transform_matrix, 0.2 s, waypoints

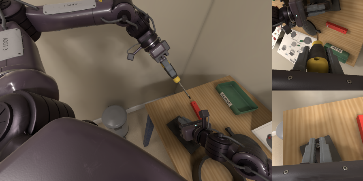R 438 16 941, 46 58 -67, 78 -62 0, 8. L 478 148 1149, 6 -73 -68, 65 55 -53, 33. Base. Camera 115 45 1506, 47 35 -81, 60 -80 0
right matrix: 0.418 0.781 0.464 0.438 0.524 -0.625 0.579 0.016 0.742 0.002 -0.670 0.941; gripper: 0.008
left matrix: -0.755 0.652 0.062 0.478 0.412 0.546 -0.730 0.148 -0.510 -0.526 -0.681 1.149; gripper: 0.033
base: 0.000 0.000 0.000

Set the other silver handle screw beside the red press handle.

right matrix: 0.417 0.781 0.465 0.438 0.524 -0.625 0.579 0.016 0.743 0.002 -0.669 0.944; gripper: 0.000
left matrix: -0.755 0.653 0.062 0.478 0.411 0.545 -0.730 0.148 -0.510 -0.526 -0.680 1.149; gripper: 0.000
